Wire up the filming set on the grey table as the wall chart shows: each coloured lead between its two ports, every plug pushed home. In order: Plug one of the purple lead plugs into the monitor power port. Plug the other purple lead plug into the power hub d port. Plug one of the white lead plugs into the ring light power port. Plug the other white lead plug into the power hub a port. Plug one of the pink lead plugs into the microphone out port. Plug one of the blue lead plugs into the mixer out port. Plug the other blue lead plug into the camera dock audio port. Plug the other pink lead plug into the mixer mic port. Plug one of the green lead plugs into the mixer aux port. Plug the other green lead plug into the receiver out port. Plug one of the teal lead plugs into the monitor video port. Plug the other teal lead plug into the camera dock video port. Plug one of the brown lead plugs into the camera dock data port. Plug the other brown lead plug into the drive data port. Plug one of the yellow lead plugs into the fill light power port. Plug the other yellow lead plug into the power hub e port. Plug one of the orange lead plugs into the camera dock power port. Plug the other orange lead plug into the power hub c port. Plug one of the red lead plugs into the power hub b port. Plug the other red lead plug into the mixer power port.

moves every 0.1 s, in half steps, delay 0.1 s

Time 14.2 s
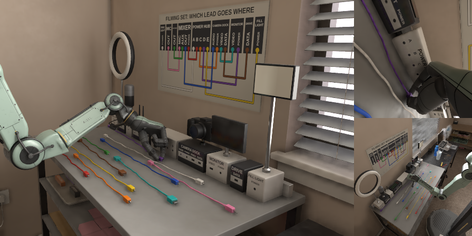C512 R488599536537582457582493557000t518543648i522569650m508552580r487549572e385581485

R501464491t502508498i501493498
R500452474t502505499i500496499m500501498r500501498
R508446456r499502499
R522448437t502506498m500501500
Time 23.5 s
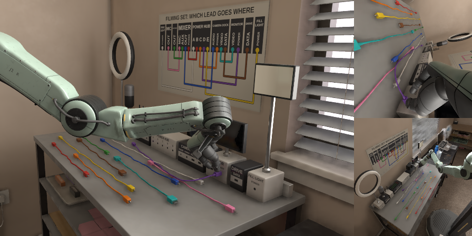C512 R533587483544583534439500579005t519539648i521573650m508553585r487549577e444543452

Ri500501500m500500503
R497498499m500500502
R491490493m500500502
R484488487m500500502
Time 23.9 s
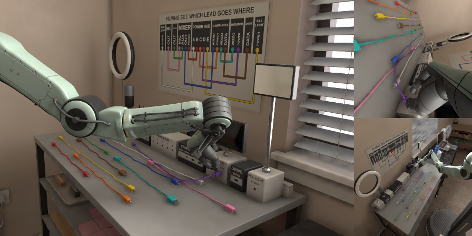C512 R532586483544583534439500579005t519539648i521574650m508553588r486548579e444544452

R481504486
R485520489
R493516494
hold
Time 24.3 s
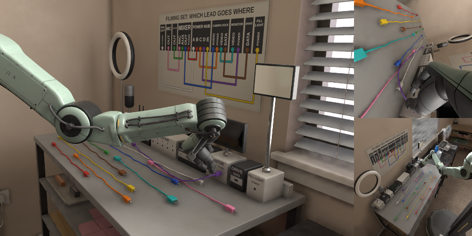C512 R529588480544583534439500579005t519539648i521574650m508553589r486548579e441547451

R500500500
hold
R500498500
R500488500e500490500
R500474500e500474500
R500462500e500460500
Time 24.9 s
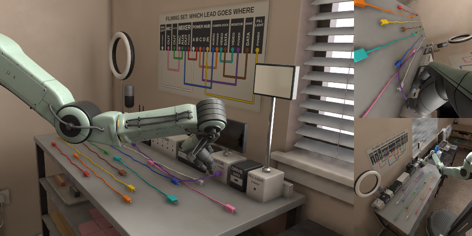C512 R529587480544583534439499579005t519539648i521574650m508553589r486548579e441546451

R498458501e500456500
R498464501e500462500
R500480500e500478500
hold
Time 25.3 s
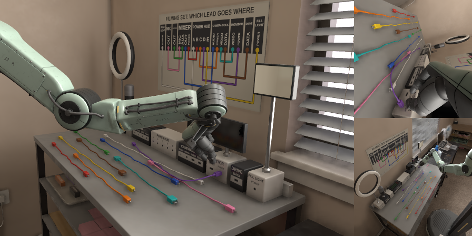C512 R529579480544583534439500579005t519539648i521574650m508553589r486548579e441538451

hold
hold
hold
hold
R480500521498508505500
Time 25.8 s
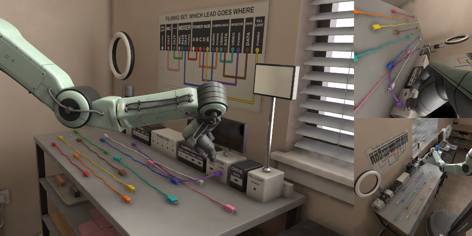C512 R529578480544583534439500579005t519539648i521574650m508553589r486548579e441537451

R461502543495516509500
R450504554492522512500
R448504559491528514500
R450506559491530516500
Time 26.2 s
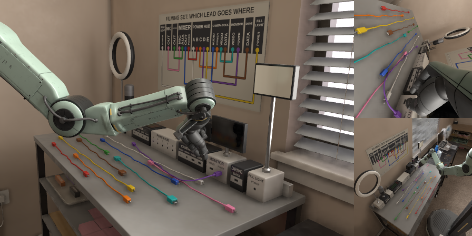C512 R520579489542587524451500587005t519539648i521574650m508553589r486548579e431549458

R454506553492530518500
R459504549494530517500
R461504548494530517500
R463504549495530519500
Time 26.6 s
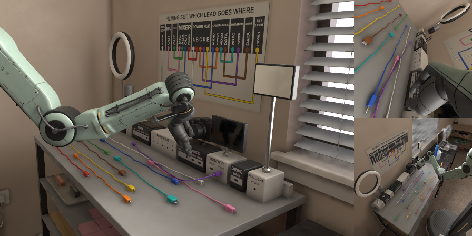C512 R511580499535593511470500595005t519539648i521574650m508553589r486548579e424554463

R466504546497532519500
R468504543498532518500
R469502542499530520500
R471504542499530520500
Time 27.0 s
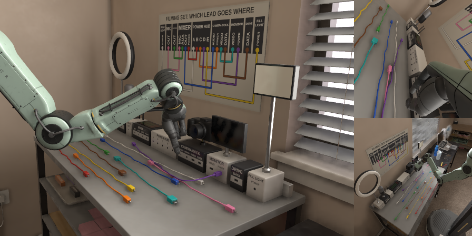C512 R503581509523597501495501600005t519539648i521574650m508553589r486548579e418558469

R473504541501530519500
R472504539503530518500
R472504537503530518500
R472504537505530517500
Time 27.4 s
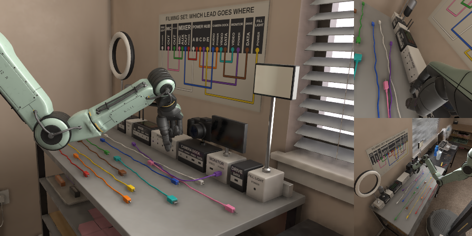C512 R496582518508600497518501598005t519539648i521574650m508553589r486548579e415560473

R474504538505532517500
R472504539507532519500
R472504539509530518500
R474504538508530516500
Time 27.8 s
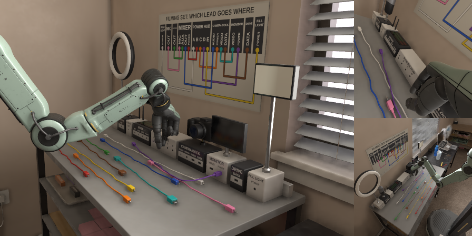C512 R489583527493600501541502591005t519539648i521574650m508553589r486548579e411562476

R472504539508532516500
R470506538510532515500
R471506540512530515500
R471506540512530515500
